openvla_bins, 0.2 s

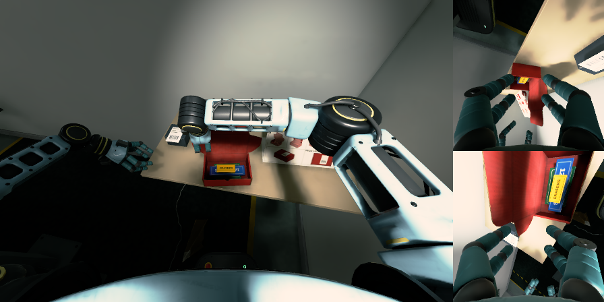R -88 -47 568, -5 16 99, 10 98 -16, 53, tips 19 -35 131, 19 35 131, -19 35 131, -19 -35 131. L -322 33 611, 62 34 71, -27 -76 59, 44, tips 19 30 131, 19 -30 131, -19 -30 131, -19 30 131. Base. Head 0 52. Camera 709, 0 -61 -79

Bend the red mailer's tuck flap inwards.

128 124 123 128 128 128 122 128 128 128 128 128 128 128 128 128 128 128 128 128 124 123 128 128 128 101 128 128 128 128 128 128 128 128 128 128 128 128 128 128 128 128 128
